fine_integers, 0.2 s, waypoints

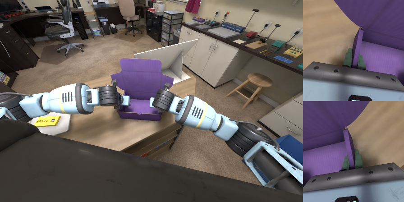R 518 37 24, 52 7 -85, 12 -99 -1, 9. L 494 250 23, 52 6 -85, 13 -99 1, 11. Base. Head 12 51. Camera 160 16 502, 62 13 -78, 21 -98 0
51817,3682,2407,-29827,-1693,-8410,937,49410,25049,2316,-29897,-1936,-8410,1097,0,0,0,2087,8885

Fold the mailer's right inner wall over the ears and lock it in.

52225,4077,2495,-29730,-1664,-8682,2537,49853,24324,2705,-29801,-1923,-8662,2997,-5,8,4,2084,8880
